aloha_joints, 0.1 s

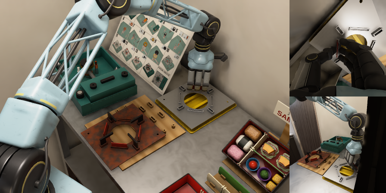R joints -16 66 -36 68 38 60 130, 893 -42 55, -4 -2 -100, -89 -45 4, 5, tips 0 -16 176, 30 13 178, 0 13 178, -30 13 178. Torso joints 589. Camera -116 -457 969, 61 41 -68, 56 -83 1
[-0.280, 1.160, -0.636, 1.179, 0.655, 1.041, 2.275, 0.04, 0.000, -0.016, 0.176, 0.030, 0.013, 0.178, 0.000, 0.013, 0.178, -0.030, 0.013, 0.178, 0.589]

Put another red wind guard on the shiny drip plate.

[-0.281, 1.157, -0.636, 1.180, 0.655, 1.042, 2.275, 0.05, 0.000, -0.016, 0.176, 0.030, 0.014, 0.178, 0.000, 0.014, 0.178, -0.030, 0.014, 0.178, 0.590]
